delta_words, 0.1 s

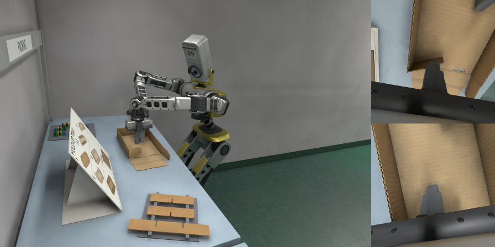R -201 597 1206, 5 89 -46, -88 -18 -45, 0. L -201 537 1063, -1 100 -1, 89 1 45, 0. Base. Camera 615, 3 36 93, 100 -9 0

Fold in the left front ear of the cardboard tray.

R down 15 near 2 tipaway 1 open 1 L right 44 away 7 tipaway 0 B500500500
